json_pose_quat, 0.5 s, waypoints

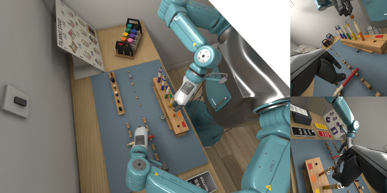R 391 104 185, 0 0 -100, 74 67 0, 0, tips 18 35 106, 19 56 108, 7 44 65. L 549 198 85, -9 -16 -98, 0 99 -16, 10, tips 15 -29 124, 15 -65 125, 7 -43 74. Base. Camera 560 313 717, -5 -45 -89, -99 11 0
{"right": {"position": [0.391, 0.104, 0.185], "rotation": [0.000, 0.408, 0.913, 0.000], "gripper": 0.000, "thumb": [0.018, 0.035, 0.106], "index": [0.019, 0.056, 0.108], "middle": [0.007, 0.044, 0.065]}, "left": {"position": [0.549, 0.198, 0.085], "rotation": [0.043, -0.004, -0.996, 0.081], "gripper": 0.010, "thumb": [0.015, -0.029, 0.124], "index": [0.015, -0.065, 0.125], "middle": [0.007, -0.043, 0.074]}, "base": [0.000, 0.000, 0.000]}

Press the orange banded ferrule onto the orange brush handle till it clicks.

{"right": {"rotation": [0.000, 0.407, 0.913, 0.000], "thumb": [0.018, 0.038, 0.105], "index": [0.019, 0.053, 0.106]}, "left": {"position": [0.585, 0.208, 0.082], "rotation": [0.156, 0.100, -0.983, 0.015], "thumb": [0.015, -0.029, 0.125]}}
